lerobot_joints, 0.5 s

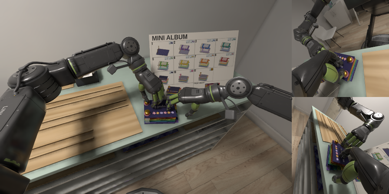R joints 77 56 -83 109 111 -43 -39, 440 -97 849, 7 26 -96, 18 95 27, 68, tips 15 6 124, 23 88 125, 6 90 125, -10 40 66, -21 39 59. L joints 87 24 -83 77 122 -82 -72, 459 28 873, 0 -2 -100, 55 84 -2, 16, tips 17 -38 119, 21 -69 126, 4 -69 125, -13 -69 122, -27 -71 109. Torso joints 299. Base. Head 6 46. Camera 97 5 1269, 70 7 -71, 10 -100 0
{"right_j1.pos": 77.2, "right_j2.pos": 55.5, "right_j3.pos": -82.9, "right_j4.pos": 109.0, "right_j5.pos": 111.2, "right_j6.pos": -43.0, "right_j7.pos": -39.3, "right_grip.pos": 71, "right_thumb_x.pos": 15.2, "right_thumb_y.pos": 5.7, "right_thumb_z.pos": 124.4, "right_index_x.pos": 23.3, "right_index_y.pos": 87.8, "right_index_z.pos": 124.9, "right_middle_x.pos": 5.5, "right_middle_y.pos": 90.2, "right_middle_z.pos": 125.0, "right_ring_x.pos": -9.7, "right_ring_y.pos": 40.1, "right_ring_z.pos": 65.7, "right_little_x.pos": -21.1, "right_little_y.pos": 38.8, "right_little_z.pos": 59.5, "left_j1.pos": 86.6, "left_j2.pos": 24.3, "left_j3.pos": -82.9, "left_j4.pos": 76.9, "left_j5.pos": 121.6, "left_j6.pos": -82.0, "left_j7.pos": -72.0, "left_grip.pos": 16, "left_thumb_x.pos": 16.7, "left_thumb_y.pos": -38.0, "left_thumb_z.pos": 119.5, "left_index_x.pos": 21.4, "left_index_y.pos": -68.8, "left_index_z.pos": 125.7, "left_middle_x.pos": 3.5, "left_middle_y.pos": -68.6, "left_middle_z.pos": 125.3, "left_ring_x.pos": -12.5, "left_ring_y.pos": -68.8, "left_ring_z.pos": 121.8, "left_little_x.pos": -27.2, "left_little_y.pos": -71.1, "left_little_z.pos": 108.8, "t1.pos": 298.8, "forward.pos": 0.0, "left.pos": 0.0, "turn_left.pos": 0.0, "pan.pos": 5.7, "tilt.pos": 45.8}

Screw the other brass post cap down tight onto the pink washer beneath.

{"right_j1.pos": 77.2, "right_j2.pos": 54.6, "right_j3.pos": -84.9, "right_j4.pos": 108.2, "right_j5.pos": 109.2, "right_j6.pos": -44.7, "right_j7.pos": -38.1, "right_grip.pos": 54, "right_thumb_x.pos": 15.2, "right_thumb_y.pos": 5.8, "right_thumb_z.pos": 124.5, "right_index_x.pos": 24.3, "right_index_y.pos": 87.8, "right_index_z.pos": 125.9, "right_middle_x.pos": 6.5, "right_middle_y.pos": 70.1, "right_middle_z.pos": 124.9, "right_ring_x.pos": -9.8, "right_ring_y.pos": 40.3, "right_ring_z.pos": 65.5, "right_little_x.pos": -20.8, "right_little_y.pos": 38.8, "right_little_z.pos": 59.5, "left_j1.pos": 85.8, "left_j2.pos": 27.5, "left_j3.pos": -83.0, "left_j4.pos": 80.7, "left_j5.pos": 119.6, "left_j6.pos": -76.6, "left_j7.pos": -64.6, "left_grip.pos": 34, "left_thumb_x.pos": 15.3, "left_thumb_y.pos": -23.2, "left_thumb_z.pos": 124.5, "left_index_x.pos": 21.4, "left_index_y.pos": -68.4, "left_index_z.pos": 125.6, "left_middle_x.pos": 3.5, "left_middle_y.pos": -68.7, "left_middle_z.pos": 125.2, "left_ring_x.pos": -12.5, "left_ring_y.pos": -68.1, "left_ring_z.pos": 121.6, "left_little_x.pos": -27.1, "left_little_y.pos": -71.2, "left_little_z.pos": 108.7, "t1.pos": 298.2, "forward.pos": 0.1, "left.pos": 0.2, "turn_left.pos": 0.1, "pan.pos": 5.7, "tilt.pos": 45.7}
